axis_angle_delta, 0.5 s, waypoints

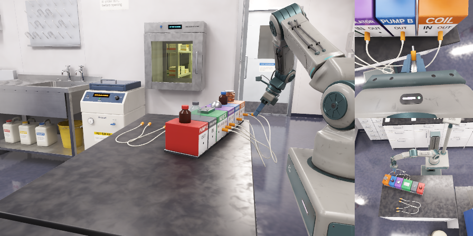R 244 -598 932, 49 -8 -87, -17 -99 0, 12. Base. Camera 319 667 1203, 24 -94 -24, -97 -25 1

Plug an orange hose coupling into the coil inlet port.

position: 0.6 -3.8 -2.8; rotation: -0.12 -0.05 -0.99 4.5; gripper: 0.0
base: 0.0 0.0 0.0
